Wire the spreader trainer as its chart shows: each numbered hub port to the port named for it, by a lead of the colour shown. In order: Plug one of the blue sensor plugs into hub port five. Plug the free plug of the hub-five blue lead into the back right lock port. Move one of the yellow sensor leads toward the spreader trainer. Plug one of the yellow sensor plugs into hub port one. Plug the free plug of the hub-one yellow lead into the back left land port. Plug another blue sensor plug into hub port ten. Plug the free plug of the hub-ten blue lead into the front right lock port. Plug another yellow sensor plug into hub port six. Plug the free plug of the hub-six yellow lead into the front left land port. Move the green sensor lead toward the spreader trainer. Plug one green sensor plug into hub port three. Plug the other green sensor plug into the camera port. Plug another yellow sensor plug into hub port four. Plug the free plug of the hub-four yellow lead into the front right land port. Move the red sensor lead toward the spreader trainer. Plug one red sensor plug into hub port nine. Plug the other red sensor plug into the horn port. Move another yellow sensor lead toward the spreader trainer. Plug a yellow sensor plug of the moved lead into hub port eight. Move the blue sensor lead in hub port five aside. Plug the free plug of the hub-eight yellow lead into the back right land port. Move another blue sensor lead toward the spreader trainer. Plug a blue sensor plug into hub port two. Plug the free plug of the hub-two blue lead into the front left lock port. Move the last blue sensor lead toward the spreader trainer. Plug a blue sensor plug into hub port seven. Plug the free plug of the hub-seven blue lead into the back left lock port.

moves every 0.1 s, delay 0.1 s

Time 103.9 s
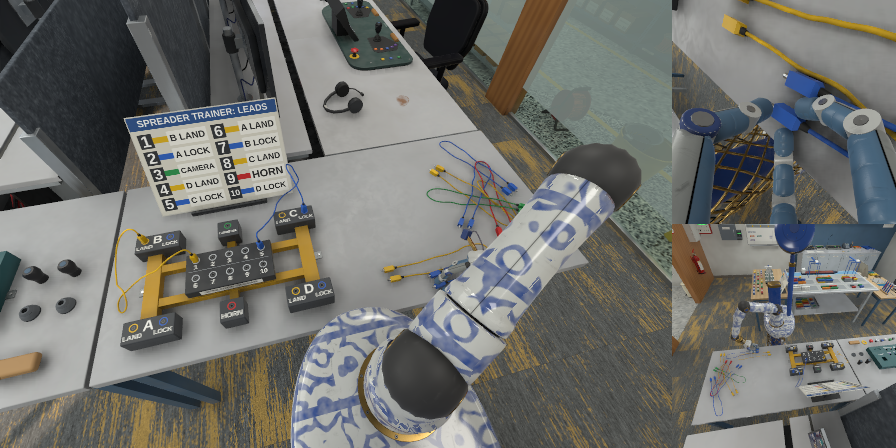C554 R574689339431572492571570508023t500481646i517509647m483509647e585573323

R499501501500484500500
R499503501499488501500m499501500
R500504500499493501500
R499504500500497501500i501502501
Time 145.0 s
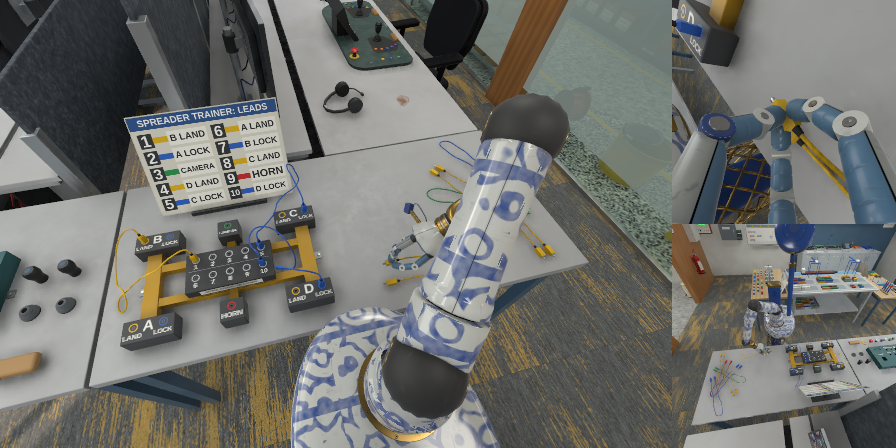C554 R540678351431571482568571518005t500493645i512504646m489503646e561561333

hold
R500491502503498500500t500505497i482495490
R501481504507495499500
R501472505512493499500m518495490
R501467506514491500500i482496490
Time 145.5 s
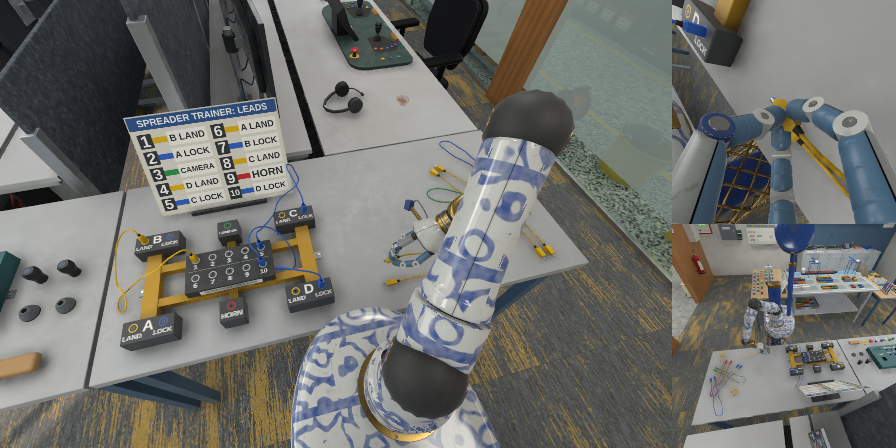C554 R541675352432572484568569524005t500493644i512504646m489504646e560558331

R501464506515490499500t500505498
R501463507515490499500i481496490m519496490
R501463507515490499500t500504498
R502462507515489499500
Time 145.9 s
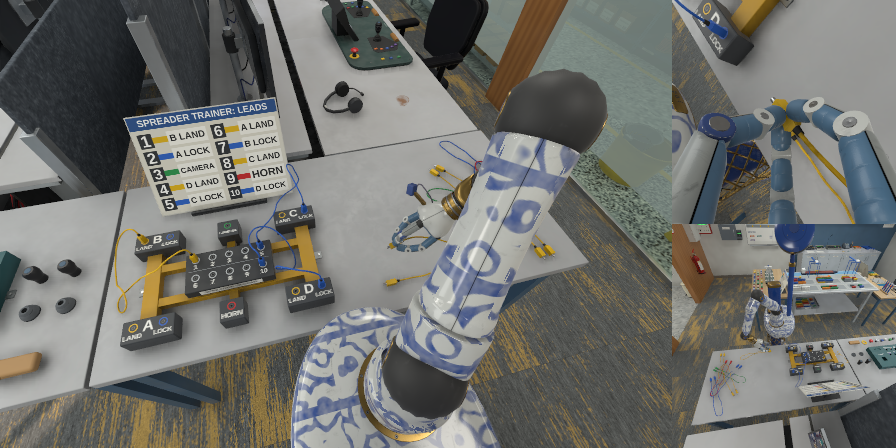C554 R541660355436576491564560547005t500493645i512504646m488504647e556547320

R501463506515489498500
R501463507515489498500
R501462506515489498500m520496489
R501462506514489498500
